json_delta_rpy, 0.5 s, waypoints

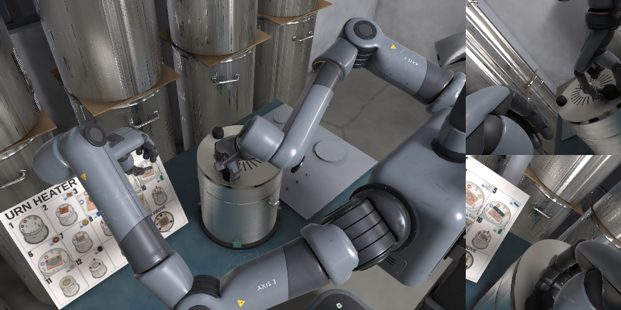R 432 196 289, -1 -1 -100, 97 -26 0, 26, tips 15 25 123, 25 68 125, 6 67 124, -14 43 56. L 523 368 373, 10 -33 -94, -26 90 -35, 20, tips 17 -29 123, 25 -65 125, 6 -65 124, -14 -66 121. Base. Camera -51 625 991, 52 -48 -70, -67 -74 0

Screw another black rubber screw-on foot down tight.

{"right": {"position": {"x": -0.4, "y": 1.2, "z": -0.2}, "rotation": {"roll": 0.4, "pitch": 0.3, "yaw": 58.7}, "grip": 0.34, "thumb": {"thumb_x": 0.1, "thumb_y": -4.3, "thumb_z": 0.0}, "index": {"index_x": 0.0, "index_y": 3.2, "index_z": -0.2}, "middle": {"middle_x": 0.0, "middle_y": 2.2, "middle_z": -0.6}, "ring": {"ring_x": 0.0, "ring_y": -1.0, "ring_z": 2.0}}, "left": {"position": {"x": 0.2, "y": -0.7, "z": 0.1}, "thumb": {"thumb_x": -0.1, "thumb_y": 0.8, "thumb_z": 0.5}, "index": {"index_x": -0.4, "index_y": 0.1, "index_z": 0.2}, "middle": {"middle_x": 0.0, "middle_y": -0.2, "middle_z": 0.1}, "ring": {"ring_x": -0.4, "ring_y": 0.1, "ring_z": 0.0}}}
